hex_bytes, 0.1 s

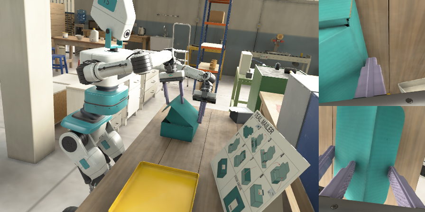R 125 427 1370, 22 97 -6, -93 23 27, 71. L 268 510 1329, -16 82 -55, 96 1 -27, 0. Base. Camera 579, 3 32 95, 100 -9 0

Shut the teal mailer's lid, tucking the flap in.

8037D88268748077FE7998007F3808800800800FFD800800800
